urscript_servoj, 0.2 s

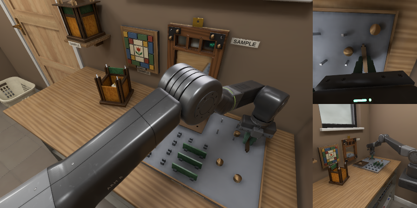R joints 24 82 24 0 75 -30, 722 -365 25, 0 0 -100, 11 -99 0, 12. Torso joints 521. Base. Camera 187 -252 596, 64 40 -66, 51 -86 -3
servoj([0.4173, 1.4236, 0.4169, 0.0015, 1.3026, -0.5302])
rq_move(226)
set_torso([0.521])
set_base([0.000, 0.000, 0.0000])

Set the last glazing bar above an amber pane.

servoj([0.4170, 1.4219, 0.4212, 0.0015, 1.3004, -0.5304])
rq_move(255)
